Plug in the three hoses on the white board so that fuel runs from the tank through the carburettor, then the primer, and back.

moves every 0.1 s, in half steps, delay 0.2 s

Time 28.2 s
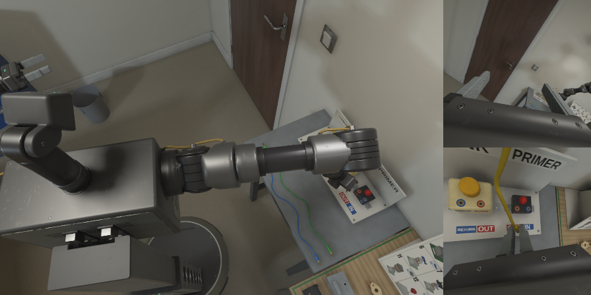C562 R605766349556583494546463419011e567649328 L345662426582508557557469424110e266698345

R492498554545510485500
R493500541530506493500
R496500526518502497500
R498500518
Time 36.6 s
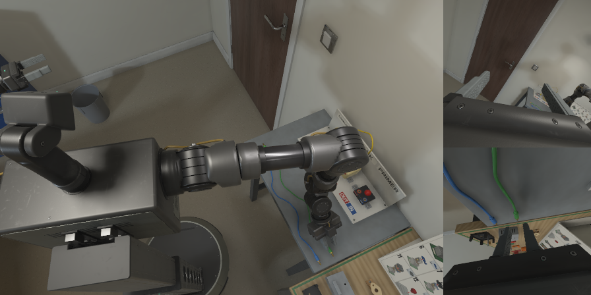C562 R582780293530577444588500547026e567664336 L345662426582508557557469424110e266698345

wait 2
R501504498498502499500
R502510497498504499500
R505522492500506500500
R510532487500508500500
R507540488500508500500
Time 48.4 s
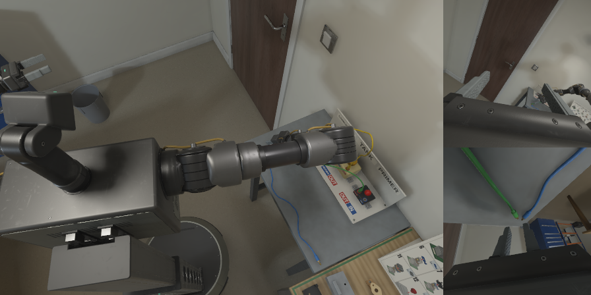C562 R530780401446576535446500416026e565671344 L345663426582508557557469424110e266698345

R496522502500488500500
R495534504500484500500
R496540502498486499500
R497540501498490499500
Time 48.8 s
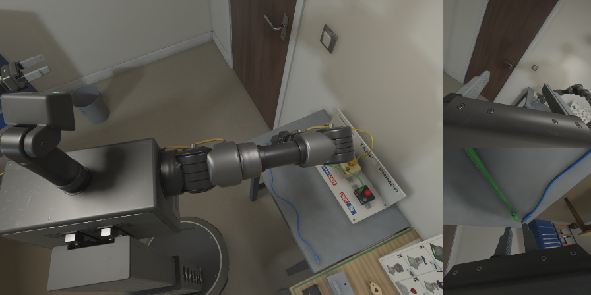C562 R530783402444576532451500413023e565673345 L345662426582508557557469424110e266698345

R498530499500494500500
R500516500500498500477
R500506500
hold
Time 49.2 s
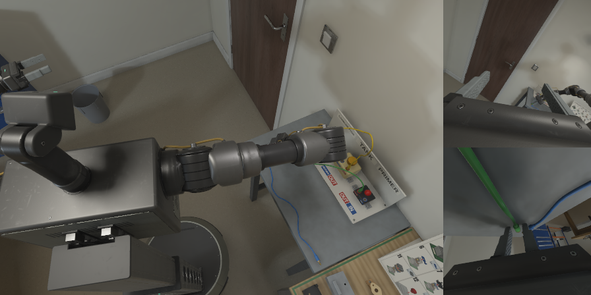C562 R529790402442576528456500410023e563680349 L345663426582508557557469424110e266698345

hold
hold
R499500497
R499494497
R501476498502500497500
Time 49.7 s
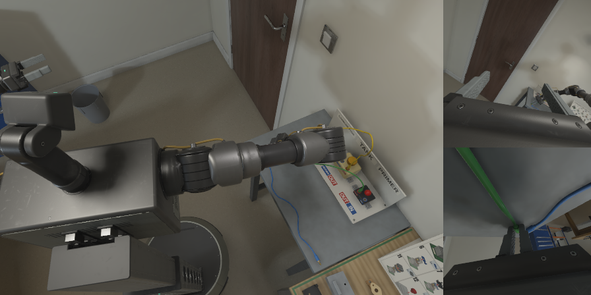C562 R529790402442577528456500410011e563680349 L345663426582508557557469424110e266698345

R503456499507500493500
R512438496516498482500
R526428488525496468500
R553428479532494452500
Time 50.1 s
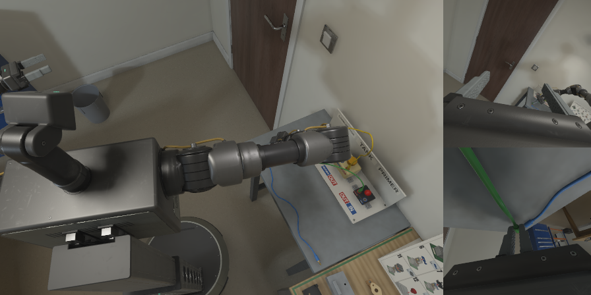C562 R530785402445578530456504410011e564676347 L345663426582508557557469424110e266698345

R578436469534490439500
R599454463527488430500e507426448
R612470457519486425500e503444454
R617482456510484424500
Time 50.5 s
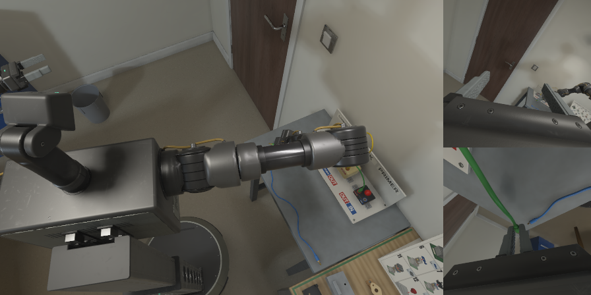C562 R541771397472585545469536412011e567659337 L344662426582508557557469424110e266698345

R619488454504484422500
R615488456496484420500
R612490457488486417500
R606492458480490419500
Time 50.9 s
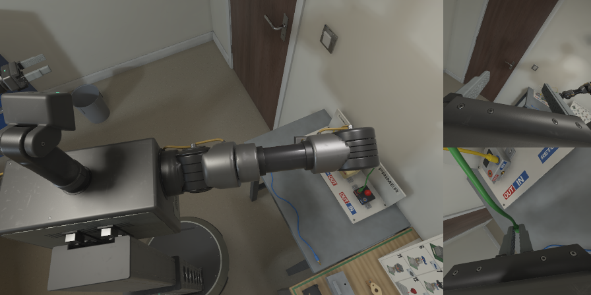C562 R564768388512586550502550413011e567650330 L345662426582508557557469424110e266698345

R599494463471496425500
R588496468467500437500
R576498477466502448500
R561498482471504463500
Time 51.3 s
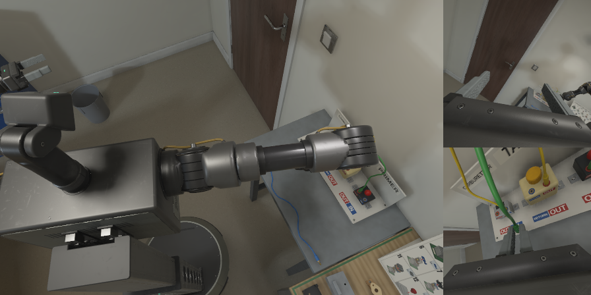C562 R585766380553575539530527408011e567652331 L345662426582508557557469424110e266698345

R545498488478504475500
R530500490487502487500
R518502494493502493500
hold
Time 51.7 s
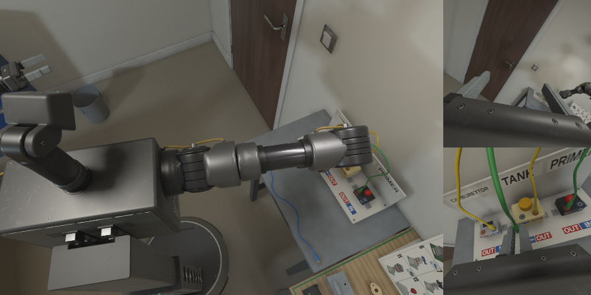C562 R597765377570566525532502405011e567657335 L345662426582508557557469424110e266698345

hold
R500500500
hold
hold
hold
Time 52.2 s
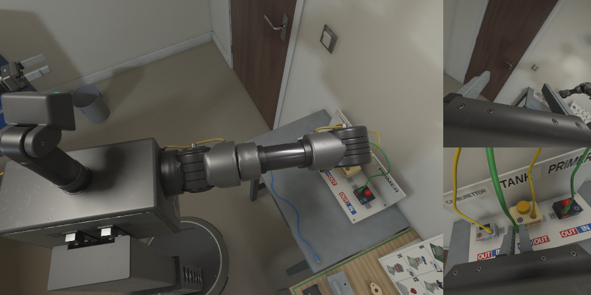C562 R598765376572566524531500405011e567658335 L345662426582508557557469424110e266698345

hold
R504500500
R509502501
R522504502
R531506503498500499500
R539506506
R537506504
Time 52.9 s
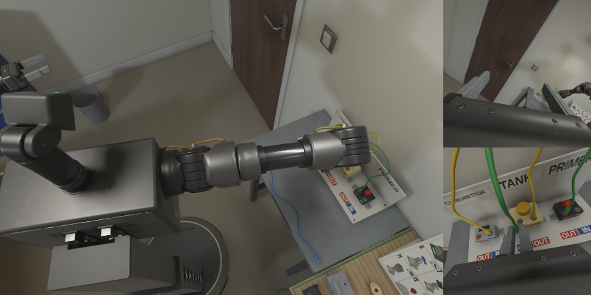C562 R600766376572566524531500405011e567658335 L345662426582508557557469424110e266698345

R528504504
R515504502
R504508500
R500512500
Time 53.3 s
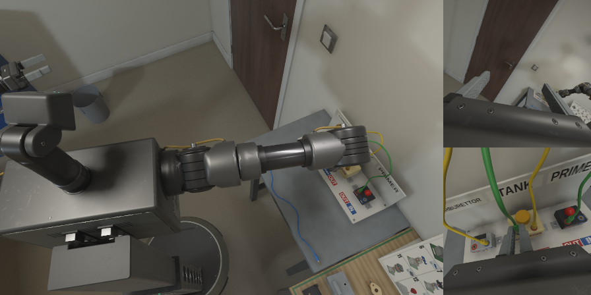C562 R607767377572565523531499405011e567659336 L345662426582508557557469424110e266698345

R500516500
R500516500
R500514500
R500512500
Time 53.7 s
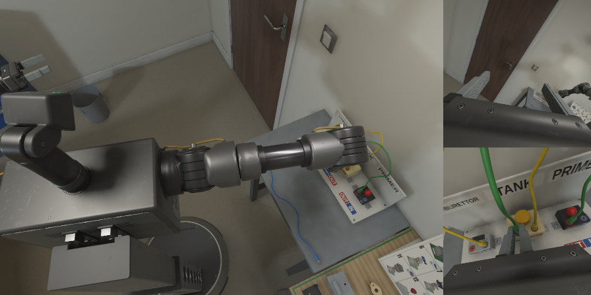C562 R608769377572565523531499405011e567661337 L345662426582508557557469424110e266698345

hold
hold
hold
hold
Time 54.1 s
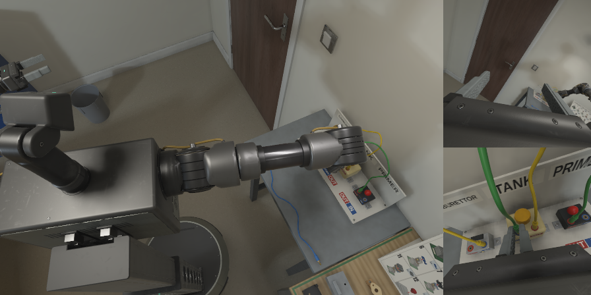C562 R608771378573565523531499405011e567663338 L344663426582508557557469424110e266698345

hold
R500508500
R500514500
R500520500
R500526500
R500528500
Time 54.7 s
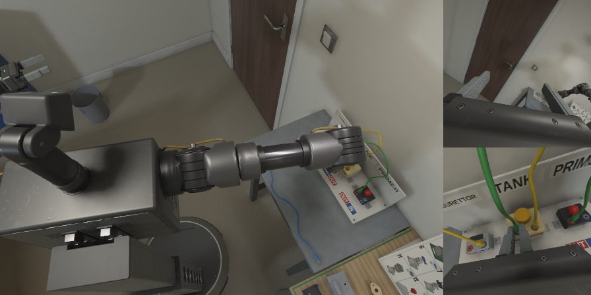C562 R608771378573564523531499405011e567663338 L344662426582508557557469424110e266698345

hold
hold
R500516500
R500510500
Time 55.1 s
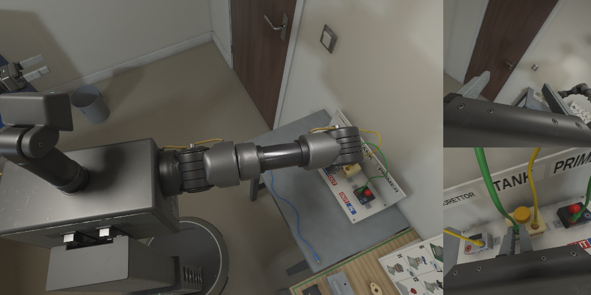C562 R608772378574563524531499405011e567665339 L344663426582508557557469424110e266698345

R500504500
R500500500
R500498500
R500496500
hold
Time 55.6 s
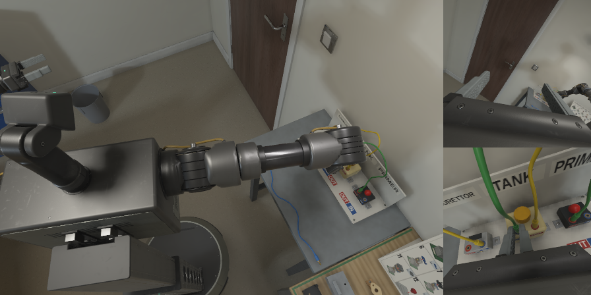C562 R608772378572565523531499405011e567664338 L345663426582508557557469424110e266698345

hold
R500496500498500499516
hold
hold
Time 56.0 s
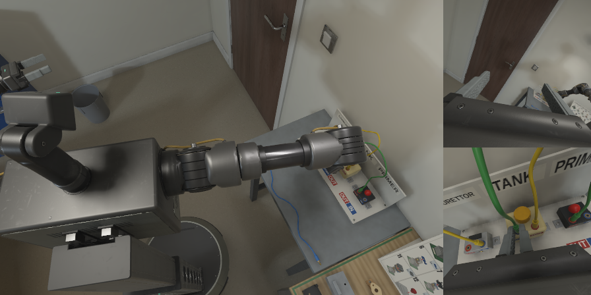C562 R608772378572566523531499405011e567663338 L345662426582508557557469424110e266698345

R498498499
hold
hold
R498500499
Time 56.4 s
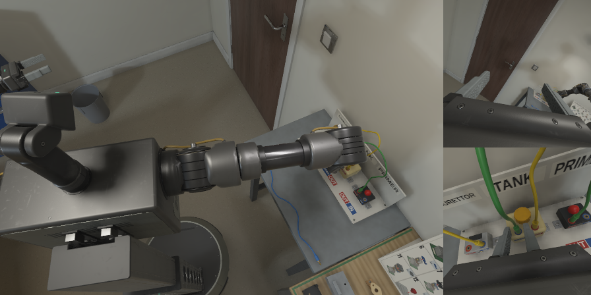C562 R608772378572565523531498405027e567663338 L345662426582508557557469424110e266698345

R495496497
R485486493
R473474490
R459464486
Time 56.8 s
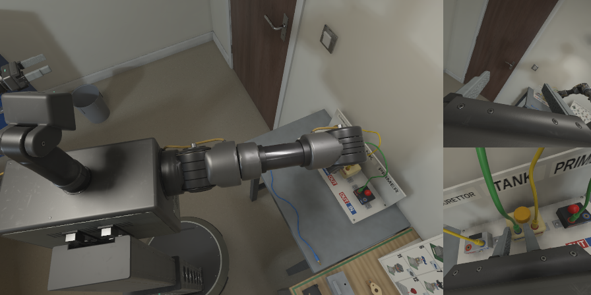C562 R607771377572565523531498405027e567662338 L345662426582508557557469424110e266698345

R450460478494498501500
R448462463481494504500
R451474443461488509500
R454490419444480517500e500470477
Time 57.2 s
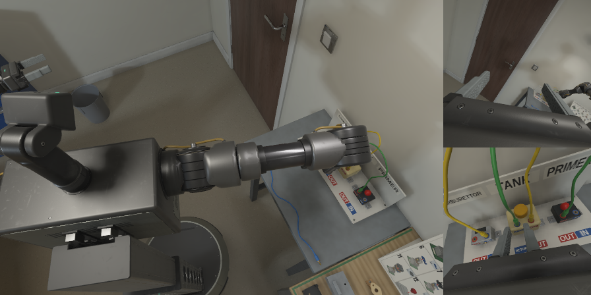C562 R599764374572566522532496405027e567655334 L345662426582508557557469424110e266698345

R458504394429470526500
R461512374425462533500
R460514364427456537500
R458516360435450540500
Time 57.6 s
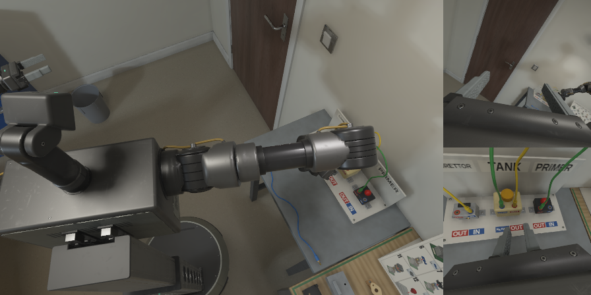C562 R591762360562578506546470416027e567650331 L345663426582508557557469424110e266698345

R458518360441446538500
R458518363447446535500e498486492
R458518363449446532500e500502500
R461518367449446529500e503516507
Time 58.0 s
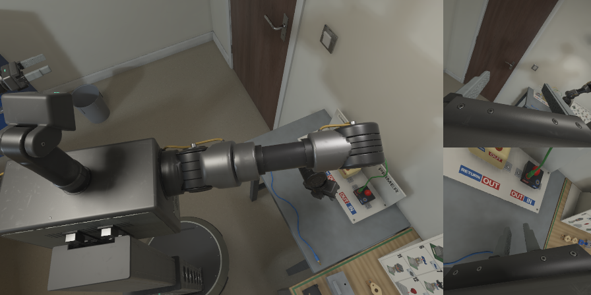C562 R582766329541590483581456461027e566642328 L345662426582508557557469424110e266698345

R461520370447446528500
R464522383447450528500
R469528395448458531500
R475532419456466529500
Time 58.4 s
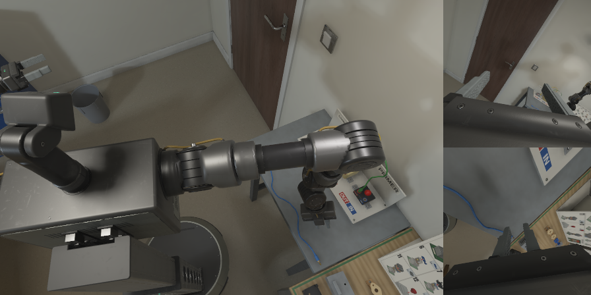C562 R575769306533589467594466503027e567645329 L345662426582508557557469424110e266698345

R482536439465474525500
R488536462476482520500
R493530481484490514500
R498520492490496508500
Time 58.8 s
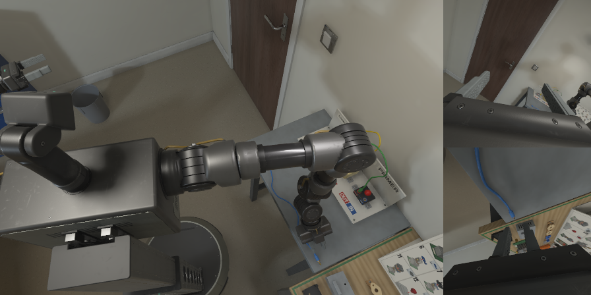C562 R569776288526581447593493536027e568661335 L345662426582508557557469424110e266698345

R499512497
hold
hold
hold
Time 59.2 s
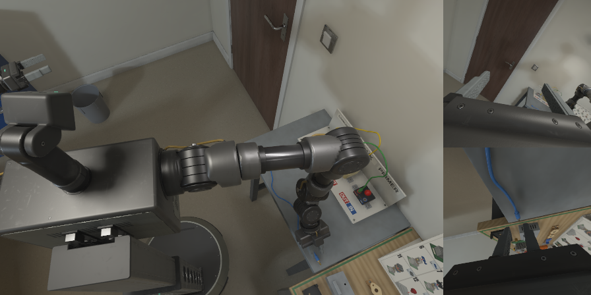C562 R569780286524579443592500539027e567665336 L345662426582508557557469424110e266698345

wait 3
R501504498
R505510496
R508522491
R512534489500502500500
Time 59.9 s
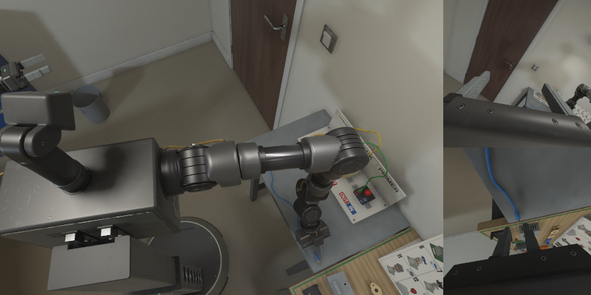C562 R569780286524579443592500539027e567665336 L345662426582508557557469424110e266698345

R509542489
R507540493
R502528497
R501516498500500500474
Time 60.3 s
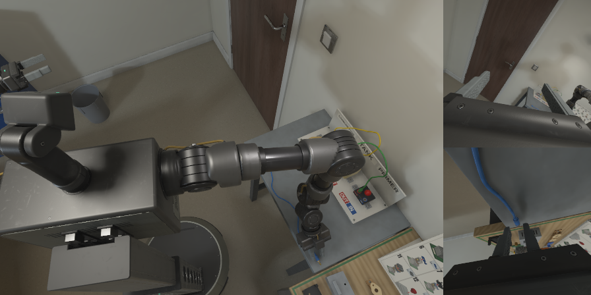C562 R571787284523579443593500538027e567671337 L345662426582508557557469424110e266698345

hold
hold
hold
hold
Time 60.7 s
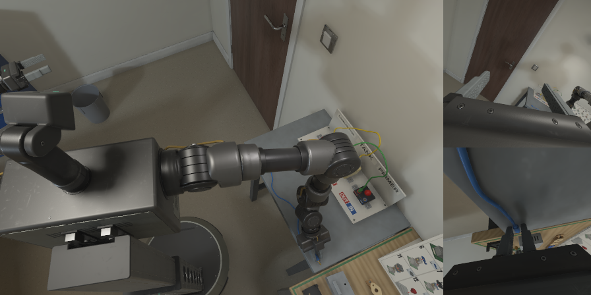C562 R571790284523579443593500538011e566675337 L344663426582508557557469424110e266698345

R500502500
R500498500
R500488500502502497500
R502474501506504494500
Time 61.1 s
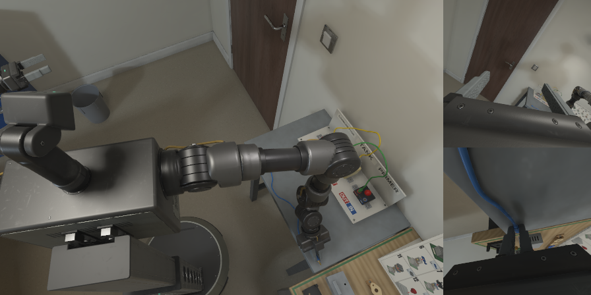C562 R571790284523579443593500538011e566675337 L345663426582508557557469424110e266698345

R508462510516512486500
R516454520525522478500
R532454539538534469500
R546458555548542464500
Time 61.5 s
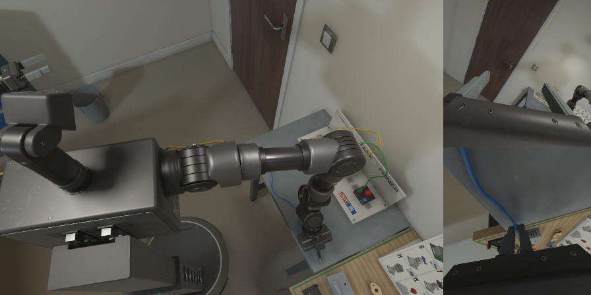C562 R572785285525581447594492532011e567670336 L345662426582508557557469424110e266698345

R558470569553550465500
R565480576553554467500
R568486580551558468500e499464483
R569488581550558465500
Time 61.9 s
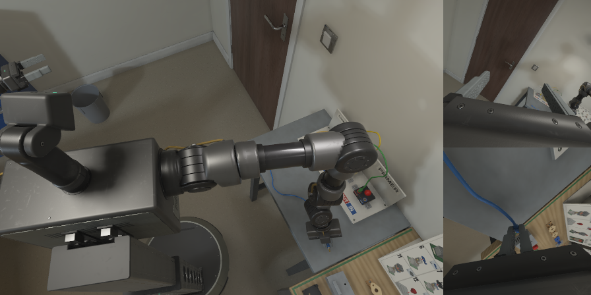C562 R583777298533589468592462489011e567653333 L345662426582508557557469424110e266698345

R566490579550558465500
R564490578550556461500
R561490576554554458500
R558492574558550456500
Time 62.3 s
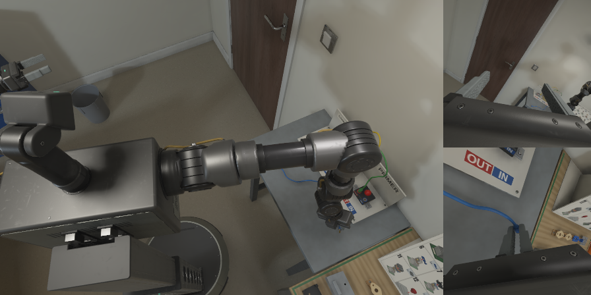C562 R597775314545588483567454442011e567650330 L345662426582508557557469424110e266698345

R554492569562544458500
R550494564564538462500
R543494555560528469500
R536496548553520476500
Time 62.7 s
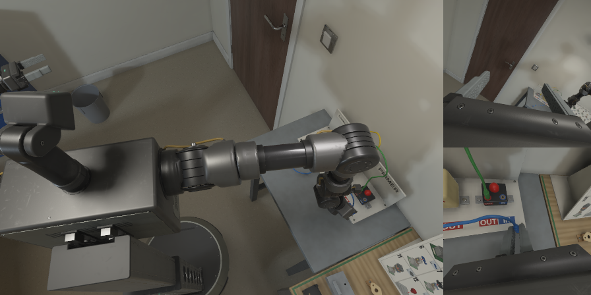C562 R606773327563577498536468412011e568653331 L345663426582508557557469424110e266698345

R529498537539512482500
R522500528528508489500
R514500518516504493500
R510498511
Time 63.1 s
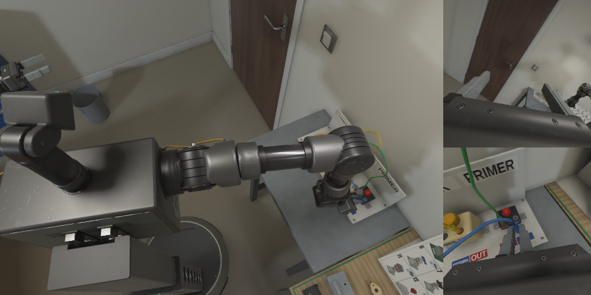C562 R613773336575565512520495402011e568659333 L345662426582508557557469424110e266698345

R502500504503500499500
hold
R500500500
hold
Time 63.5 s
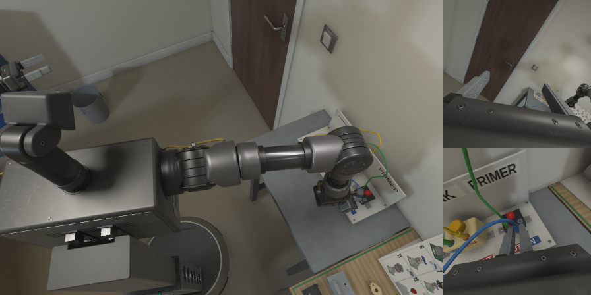C562 R615773338576563515519500402011e568661334 L345662426582508557557469424110e266698345

hold
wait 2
R503500499
R507502500
R521504501
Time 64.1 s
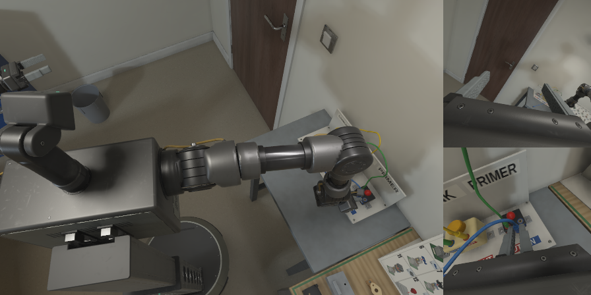C562 R615773338576563515519500402011e568661334 L345662426582508557557469424110e266698345

R533506500
R539506501503500499500
R538506500
R528504501
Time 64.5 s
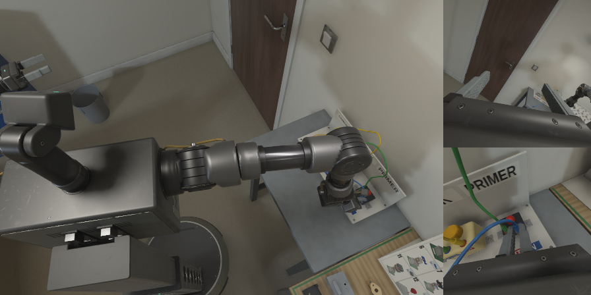C562 R620774338576563515519500402011e568662334 L345662426582508557557469424110e266698345

R514504500
R506506499
R503512499
R500516500
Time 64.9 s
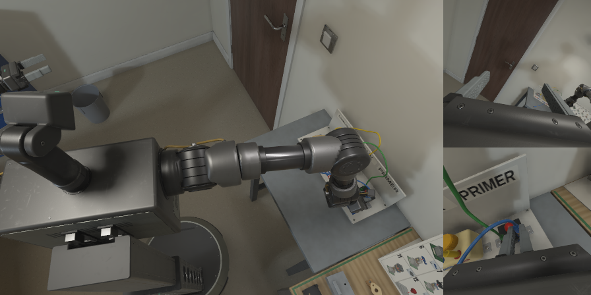C562 R625775338576563516519501402011e567665335 L345662426582508557557469424110e266698345

R500516500
R500514500
R500512500
R500510500
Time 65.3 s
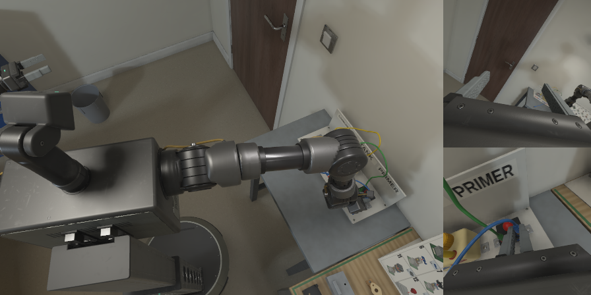C562 R625778338577562516519501402011e567668336 L344662426582508557557469424110e266698345

hold
hold
hold
R502510501
R502514501
